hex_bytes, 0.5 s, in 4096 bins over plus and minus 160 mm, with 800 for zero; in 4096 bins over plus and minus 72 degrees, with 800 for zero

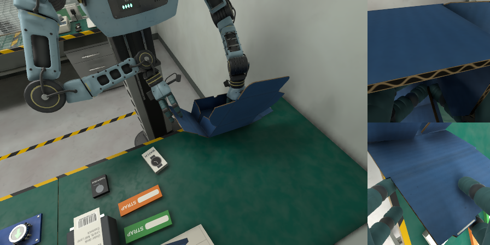R -59 524 448, 44 78 -44, 13 -54 -83, 62, tips 18 -40 131, 19 39 131, -19 44 131, -19 -38 131. L 221 636 548, 13 96 -24, 90 -1 43, 0, tips 18 15 130, 19 2 126, -19 -7 130, -19 8 131. Base. Camera 659, -4 79 61, 100 5 0

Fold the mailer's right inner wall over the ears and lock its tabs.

96A81A9B2ABD90F3FE7B28017FE8008007FE7FF8008037FF8007FB7FF7E680382780292F7FDFFF8008008008008008008008008008008008007FF801801
